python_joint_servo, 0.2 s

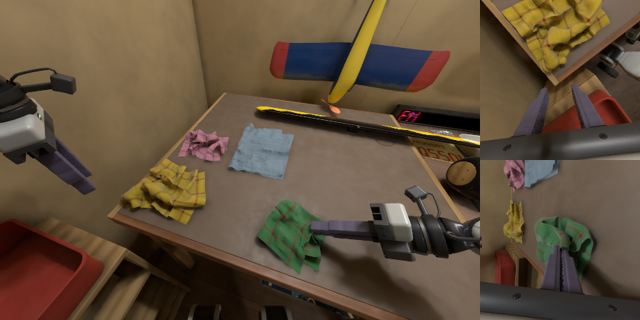R joints 98 103 -124 136 -61 34 27, 315 -193 825, 29 76 -58, -22 -54 -82, 2. L joints 123 74 -105 115 105 -101 -6, 374 353 942, 0 0 -100, -74 -67 0, 44. Torso joints 259. Base. Head 0 45. Camera 151 0 1231, 71 0 -71, 0 -100 0
right.servo_j([1.719, 1.795, -2.166, 2.382, -1.066, 0.597, 0.464])
right.gripper.move(0.002)
left.servo_j([2.148, 1.285, -1.837, 2.006, 1.837, -1.764, -0.113])
left.gripper.move(0.044)
torso.move(0.259)
base.move(0.000, 0.000, 0.000)
head.move(0.002, 0.786)

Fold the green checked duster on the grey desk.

right.servo_j([1.729, 1.823, -2.153, 2.361, -1.025, 0.649, 0.416])
right.gripper.move(0.005)
head.move(0.005, 0.785)
